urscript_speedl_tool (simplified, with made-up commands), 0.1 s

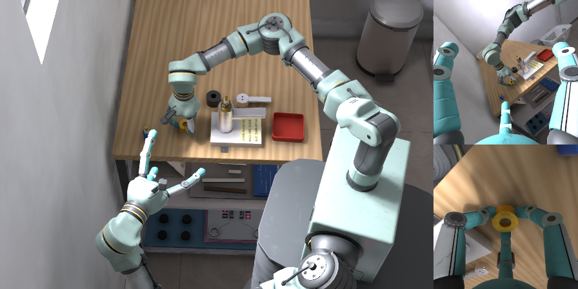R -75 1505 1126, 0 100 0, -39 0 92, 33, tips 0 -26 146, 21 12 146, -21 12 146. L -96 1200 793, 41 7 91, 91 2 -42, 142, tips 0 82 147, 71 -41 147, -71 -41 147. Base. Camera 1535, 1 82 57, 100 -1 0

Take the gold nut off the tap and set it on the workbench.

right: speedl(in_tool([0.006, 0.000, 0.025, -0.02, 0.03, 0.03]), a=5)
right: rq_move(221)
right: set_thumb([0.000, -0.058, 0.028])
right: set_index([0.065, 0.042, 0.035])
right: set_middle([-0.072, 0.046, 0.045])
left: speedl(in_tool([0.000, 0.000, 0.000, 0.00, 0.00, 0.00]), a=5)
left: rq_move(0)
left: set_thumb([0.000, 0.000, 0.000])
left: set_index([0.000, 0.000, 0.000])
left: set_middle([0.000, 0.000, 0.000])
set_base([0.000, 0.000, 0.00])
